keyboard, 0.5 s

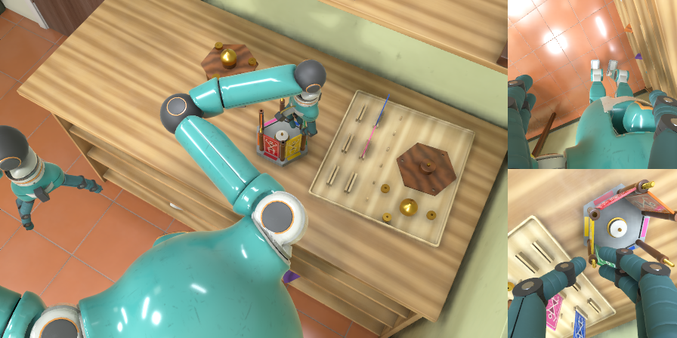R 89 1085 674, -4 100 6, -56 -7 83, 13, tips 0 -16 145, 12 15 147, -12 15 146. L -421 880 371, 0 100 0, 88 0 47, 126, tips 0 75 145, 12 -74 147, -12 -74 147. Base. Camera 1257, -3 89 45, 100 3 0

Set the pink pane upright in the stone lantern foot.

R> d123 f9 w6 k2 q18 l2 x1
